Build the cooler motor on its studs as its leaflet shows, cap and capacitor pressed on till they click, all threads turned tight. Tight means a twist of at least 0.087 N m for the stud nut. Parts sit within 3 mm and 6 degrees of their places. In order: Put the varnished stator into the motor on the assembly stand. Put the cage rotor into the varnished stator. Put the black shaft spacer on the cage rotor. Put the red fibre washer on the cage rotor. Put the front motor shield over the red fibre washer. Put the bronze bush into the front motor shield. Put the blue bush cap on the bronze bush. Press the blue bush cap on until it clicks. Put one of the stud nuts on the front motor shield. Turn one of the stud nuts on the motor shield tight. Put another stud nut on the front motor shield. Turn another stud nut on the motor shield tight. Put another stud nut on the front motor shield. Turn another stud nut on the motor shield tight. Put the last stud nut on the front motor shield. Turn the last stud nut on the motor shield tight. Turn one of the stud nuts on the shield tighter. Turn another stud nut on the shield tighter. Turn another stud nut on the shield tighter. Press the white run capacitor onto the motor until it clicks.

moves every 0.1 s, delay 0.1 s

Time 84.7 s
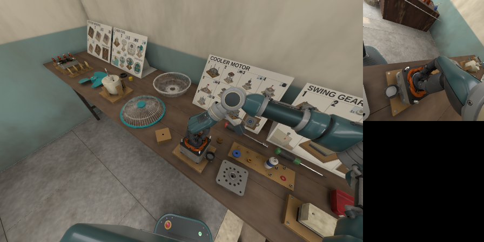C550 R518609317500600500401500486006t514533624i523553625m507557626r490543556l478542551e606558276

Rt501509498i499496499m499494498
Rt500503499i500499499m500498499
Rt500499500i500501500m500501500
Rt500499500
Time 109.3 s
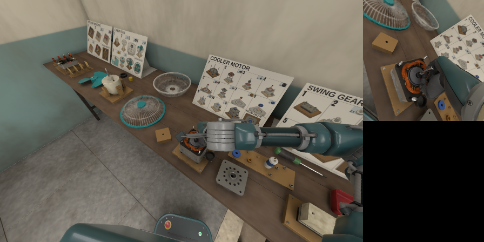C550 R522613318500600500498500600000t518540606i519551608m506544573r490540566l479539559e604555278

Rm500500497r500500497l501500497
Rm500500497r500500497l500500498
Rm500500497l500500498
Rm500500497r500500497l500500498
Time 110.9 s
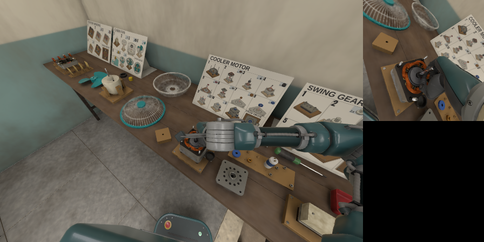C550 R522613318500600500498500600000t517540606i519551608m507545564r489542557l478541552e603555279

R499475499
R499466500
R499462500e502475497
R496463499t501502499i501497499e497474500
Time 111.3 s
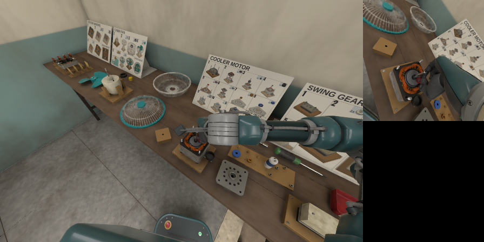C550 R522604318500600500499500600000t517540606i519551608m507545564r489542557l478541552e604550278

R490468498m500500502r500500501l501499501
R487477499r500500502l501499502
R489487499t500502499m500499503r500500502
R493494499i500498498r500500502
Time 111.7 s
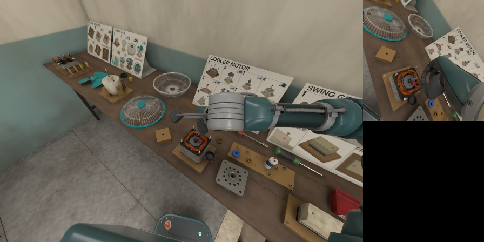C550 R519591318500600500498500600000t518540606i520551608m507545566r490542558l478541553e601541280

R496497499
Rt500501499
Ri500498499
hold
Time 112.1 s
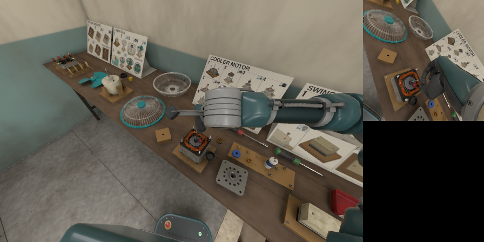C550 R517589318500600500499500600000t517539606i519551608m507544568r490542560l479540554e600540281

Rt500501501i500500502m500500501
Rt501493508i498511511m499499512r500500501l500500501
Rt500475518i498530518m498510537r500500502
Rt499457516i502541515m498537552r500498503l500500502
Rt498461509i503539505m500560543r500498504
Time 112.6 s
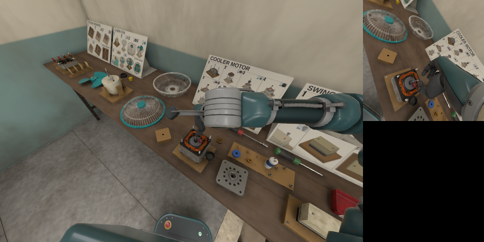C550 R517589318500600500498500600020t518524620i517572624m505545594r490541561l478540555e600540281

Rt499475501i506525498m502552520l500500502
Rt499489498i504512497m502529503r500500502
Rt499494499m501510499r500501502l500500502
hold
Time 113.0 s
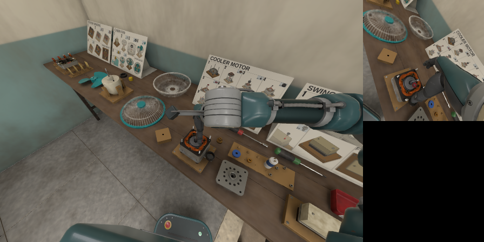C550 R517589318500600500498500600096t516491624i523604624m506604626r490540565l478540557e600540281

Rm500502500
Rl501499501
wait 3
R498504499t500504501i500491501m500495499
R498508500t500510501i500486501m500490499
R498510500t500511501i500485501m500488500
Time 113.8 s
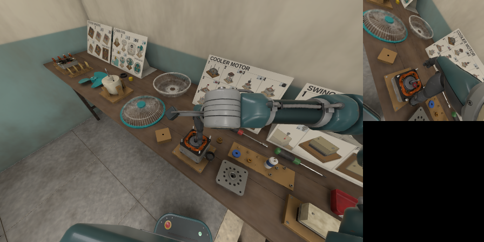C550 R517590318500600500498500600096t515490624i523600625m506603625r490540566l479539559e600540281

R498510500t500513500i500487500m500487500
R498510499t500512500i500487500m500487500
R498509500t500513500i500488500m500488500
R498507500t500513500i500488500m500488500
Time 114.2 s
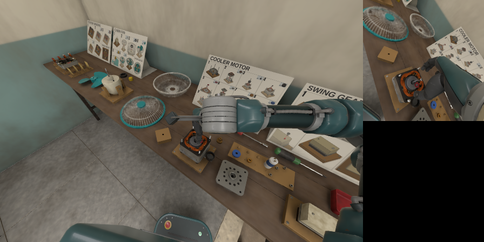C550 R517595318500600500498500600063t515506624i523582625m506587625r490540566l479539559e600543282

R498506500t500512500i500488500m500488500
R499505499t500510500i500488500m500488500
R499504499t500509500i500495500m500488500
Rt500509500i500496500m500494500
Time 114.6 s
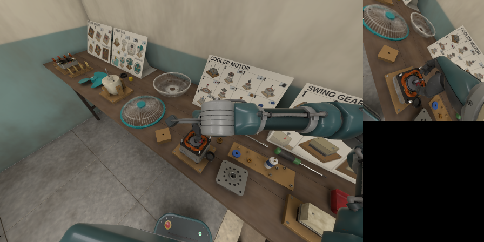C550 R517597319500600500498500600034t515520624i524567625m506572625r490540566l479539559e599545283

Rt500508500m500495500
Rt500504500m500497500
Rt500501500i500498500m500499500
Rt500501500i500498500m500499500
R499500499t500504500i500495500m500495500
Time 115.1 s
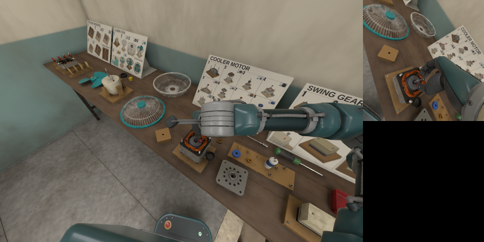C550 R517598319500600500498500600022t515528624i524565625m506565625r490540566l479539559e599545283

Rt500505500i500495500m500495500
Rt500505500i500494500m500495500
Rt500505500i500494500m500495500
Rt499505500i500494500m500495500
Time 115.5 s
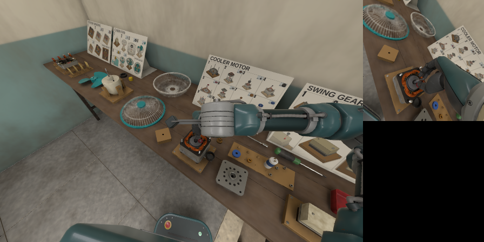C550 R517598319500600500498500600011t516533624i524558626m506560625r490540566l479539559e599545283

Rt499505500i500494500m500495500
Rt500505500m500495500
Rt500501500m500495500
Rt501506498i499497499m500498499r500500499
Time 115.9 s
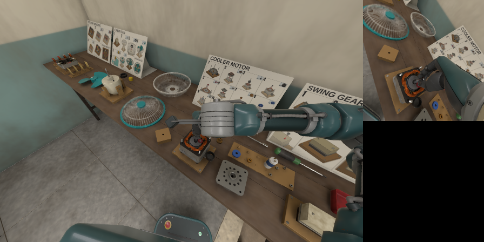C550 R517598319500600500498500600001t515537625i524551626m506554626r490540566l479539559e599545283

Rt501515494i498493497m499495496r500500497l500500498
Rt502523490i497490495m499491494
Rt501518493i498493497m499491495r500500497l501500497
Rt501513495i499495498m500493497r500500497
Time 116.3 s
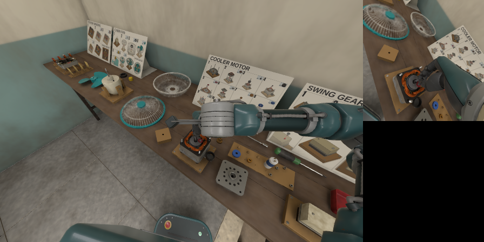C550 R517598318500600500498500600000t516542623i522548624m506553624r490540564l479539558e599546283

Rr500500497l501501498
Rt502513495i498493497m500497498r500500497l500500498
Rt502514494m500496498r500500497l500500498
Rt502515494i498493497l500500498
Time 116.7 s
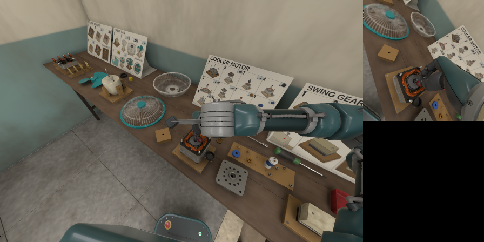C550 R517598318500600500498500600000t515544623i523548624m505550623r490540560l479540555e599546283

Rt503516492i498491496m500495497r500501497l500501498
Rt503517493m500494497l500501498
Rl500501498
Rr500501499
Rl500501499
Rt503517492r500501499
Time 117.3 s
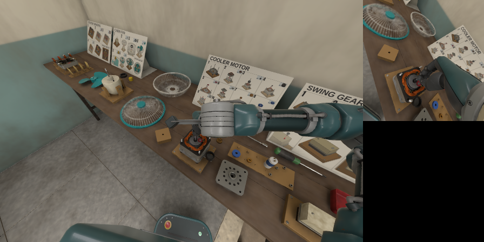C550 R517598318500600500498500600000t515544623i524547624m506549623r490542557l478541551e599546283

Rr499501499
Rr499501499
hold
hold
Rr500501500
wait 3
Rm500496498
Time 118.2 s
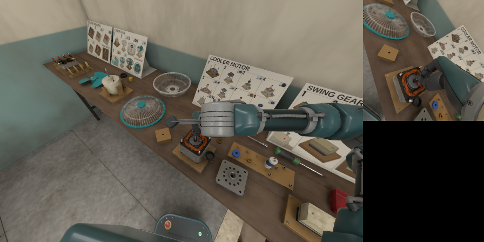C550 R517598318500600500498500600000t515545623i524547624m506549623r490543556l478542551e599546283

Rt502514494i498496498
Rt501499501i500510503m499489488
Rt500477505i497536505m498488474r500499502l500499501
Rt497454503i495546502m500492459r500498506l500500503
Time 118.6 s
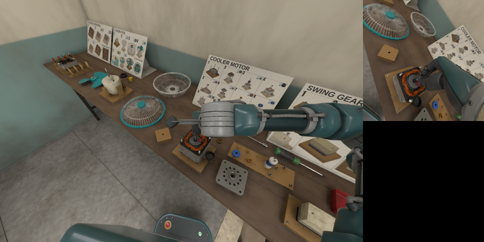C550 R517598318500600500498500600000t515545623i524548625m506549623r490543556l478542551e599546283

Rt497451499i493540498m501502464r500498508l501498506
Rt500466496m501504482r500499504l501497505
Rt501483496i495516495m501502495r500500502l501498505
Rt501493498m500502497r500500502
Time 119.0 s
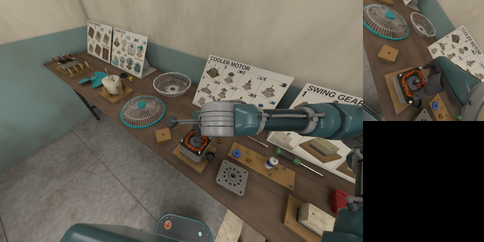C550 R517598319500600500498500600059t514495625i518596627m506542577r490541563l478540556e599545283

hold
Rr500500502l500500501
Rt500509501i500496500r500499501
Rt500515501i500490500r500499501
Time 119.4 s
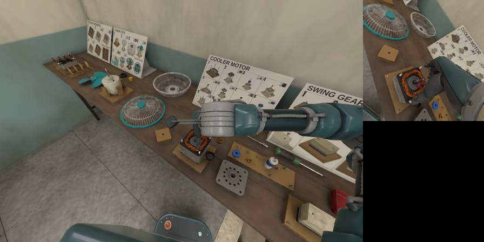C550 R517598319500600500498500600069t515488623i515601625m506544574r490541565l478539559e599545283

Rt500515501i500491500
Rt500512500i500494499
Rt500512500i500493499
Rt500513500i500490500
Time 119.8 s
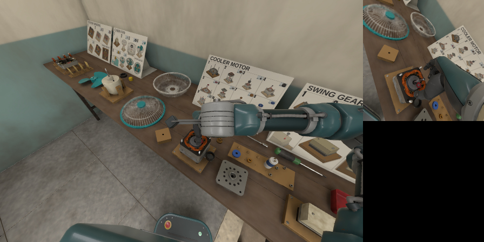C550 R517598319500600500498500600047t515505624i515590626m506544574r490540566l478539559e599545283

Rt500512500i500489500
Rt500510500i500488500
Rt500508500i500488500
Rt500508500i500488500
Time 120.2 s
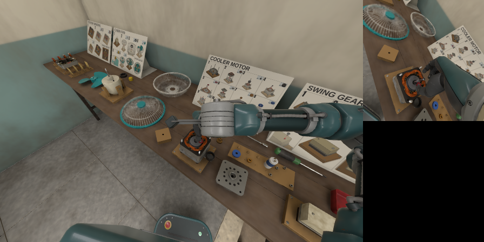C550 R517598319500600500498500600024t515520624i515576626m506544574r490540566l478539559e599545283

Rt500500499i500497500
Rt501508498i501491498m500500498r500500498l501500499
Rt500502500i500497500m501500500r500501500l501500500
Rr500500501
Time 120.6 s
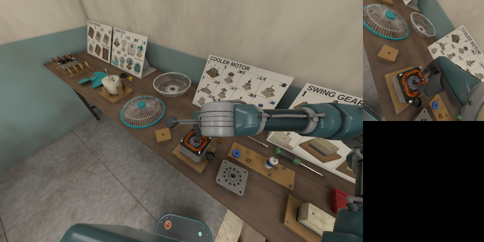C550 R517598319500600500498500600013t515527623i516566625m506544573r490540565l479539559e599545283

Rt500498501m500500501r500500501
Rt501508498i501490497m499500499r500500499l500501499
Rt500501500i500499500m499500500r500501500l500500501
Rr500500501l500500501
Rt499497501i499505501m500500501r500500501l500500501
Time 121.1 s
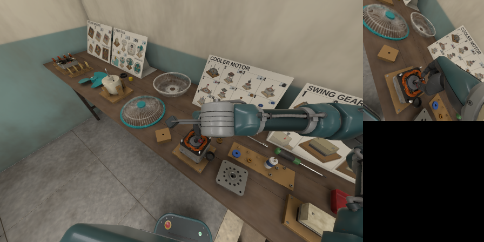C550 R517598319500600500498500600006t516531623i516560624m506544573r490540565l479539559e599545283

hold
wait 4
Rt500505500i500496500
hold
Rt500505500i500496500
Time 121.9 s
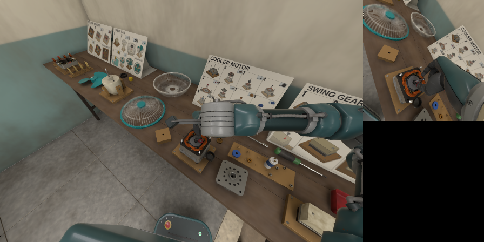C550 R517598319500600500498500600010t515529624i515564625m506544575r490540566l479539560e599545283

Rt500504500i500496500
Rt500504500i501496500
Rt500504500i501495500
Rt500504500i501495500
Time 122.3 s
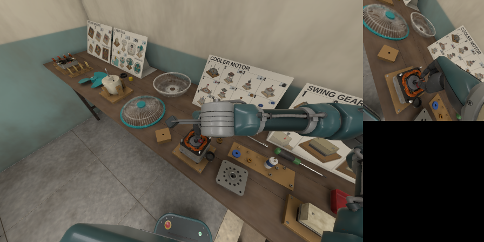C550 R517598319500600500498500600001t515535624i516558625m506544574r490540566l479539560e599545283

Rt500505500i500495500
Rt500504499i500496499
Rt501510496i502491496m500500497r500500497l500500498
Rt502516494i503485493l501500497
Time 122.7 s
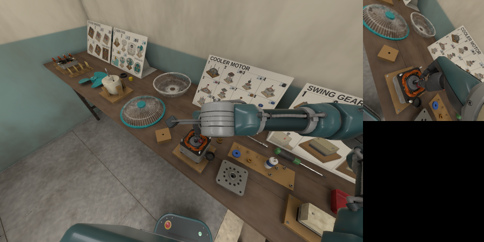C550 R517598319500600500498500600000t515537625i516556626m506544574r490540566l479539560e599545283

Rt502517493i503483492m500500497r500500497
Rt501514494m500500497r500500497l501501497
Rt500508497i501492497m500500497r500500497
Rt499496502i499503502m500500504r500500503l500500503
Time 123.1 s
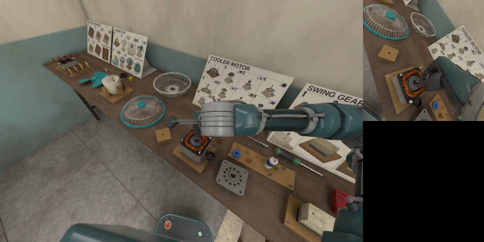C550 R517598319500600500498500600000t516542623i517551624m506544571r490540563l479539557e600546283

Ri500500502l500499504
Rt500497501i500498501
R499499499t501509497i501493497m501500500
R499498499t502518494i503485494m500500497r500500497l500500498
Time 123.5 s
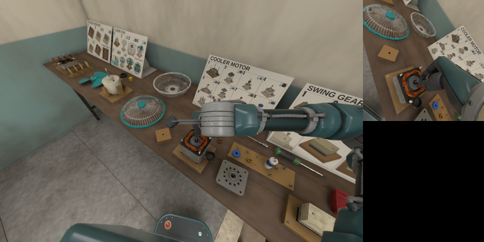C550 R517598319500600500498500600000t515538625i517553626m506544574r490540565l479539559e600545283

R499497499t502523492i503481491l501500497
R499497499t501516496i501489496m500500497r500500497
Rt500508499i498498499m500500497r500500497l501500498
Rt502515495i501487495m500500497l500500498
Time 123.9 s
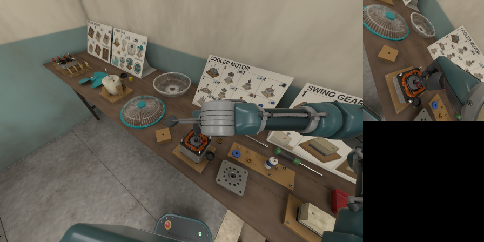C550 R517597318500600500498500600000t514541624i518550625m506544571r490540563l479539557e599545283

Rt502507498i501495499m500500497r500501497
R499500499t501502499i499500500m500499500r500501500l500501500
Rt501513496i500489496m500500498r500501499l500501499
Rt501507498i500496499m500500499
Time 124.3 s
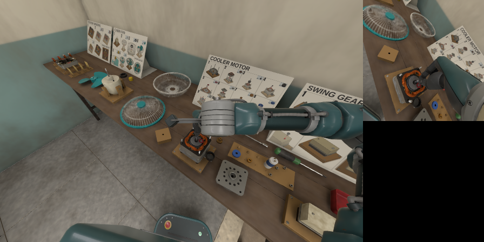C550 R517597318500600500498500600000t514540625i518551625m506544568r490541560l479539555e599545283

Rt502509497i501493498
Rt502514496i502489496m500501499r499501499l500501499
Rt502508497i501494498
Rt502514496i502488495
Ri502488496m500500499r500500499l500500499
Rt502508498i501495499m500499502
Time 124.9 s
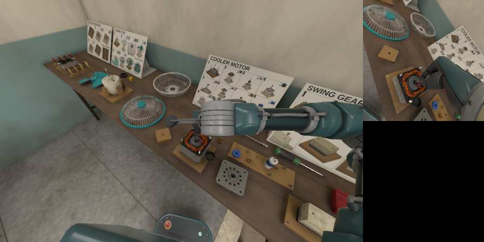C550 R517597318500600500498500600000t514541625i517551625m506545566r490542559l478541553e599545283

Rt501489502i500515503m499497518r501500500
Rt499472502i500538502m498518547r500499503l501500501
Rt501456500i504550499m500552554r500497504l500500502
Rt501456496i506537497m501558538r500499506l501498506
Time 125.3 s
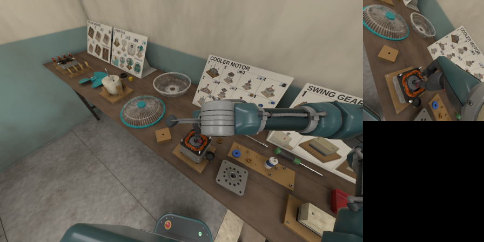C550 R517597318500600500498500600021t514525627i517573629m505549601r490541560l478541553e599545283

Rt502472496m501544512
Rt500486497i503512497m501520501r500501503
Ri502510497m500509499r500500502l500500502
hold
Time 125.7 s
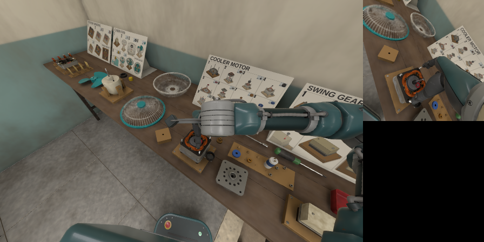C550 R517597318500600500498500600096t515489623i523600626m506604626r490540565l479539559e599545283

hold
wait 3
R499502499t500509501i500496500m500494500
R499504498t500515501i500491500m500489500
R499504498t500515501i500491500m500487500
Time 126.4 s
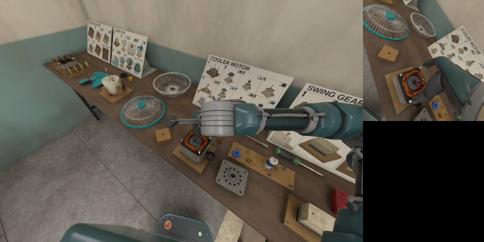C550 R517597318500600500498500600093t515493624i523599626m506603625r490540566l479539560e599545283

Rt500512500m500487500
R499500499t500512500i500493499m500488500
Rt500514500i500490499m500488500
Rt500513500i500490500m500488500
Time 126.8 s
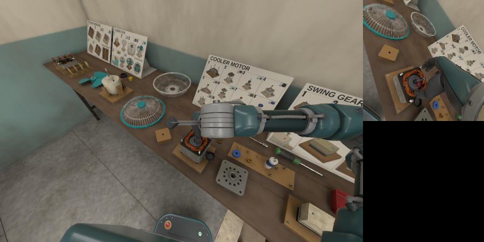C550 R517598318500600500498500600062t515510624i523589626m506587625r490540566l479539560e599546283

Rt500510500i500488500m500488500
Rt500509500i500488500m500488500
Rt500508500i500488500m500488500
Rt500502500i500490500m500495500
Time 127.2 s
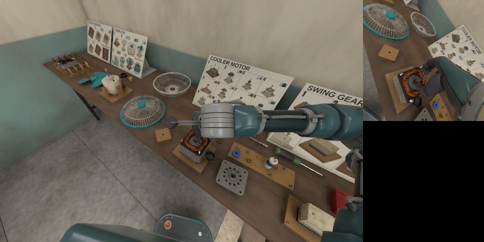C550 R517598318500600500498500600034t515523625i523574625m506571625r490540566l479539560e599546283

Rt500503500i500495500m500496500
Rt500501500i500499500m500499500
Rt501506498i500499499m500497499r500500498l500500499
Rt500501500i500499500m501500500r499500500l501500500
Rt500504499i500497499m500498499r500500499l500500499
Rt500506499i500496499m500497499r500500497l500500497
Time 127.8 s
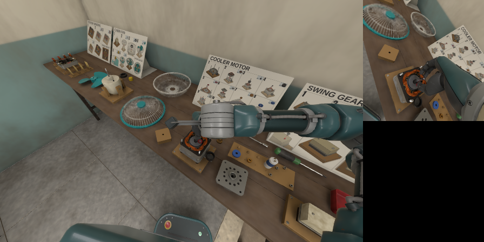C550 R517598318500600500498500600022t515529624i523566625m506565625r490540566l479539559e599546283

Rt500499500i500501500m500500501r500500501l500500501
Rt500502499i500500501m500499500r500500501l501500500
Rt500496501i500501501m500502501r500500502l500500502
hold
Rt500498501i500498500m500499500
Rt500503500i500495500m500495500
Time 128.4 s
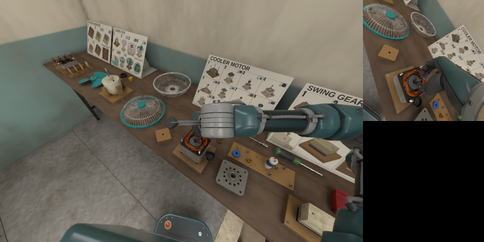C550 R517598318500600500498500600021t515529624i524565625m506565625r490540566l478539560e599546283

Rt500504500
Rt500504500i500495500m500496500
Rt500503500i500495500m500495500
Rt500503500i500495500m500495500
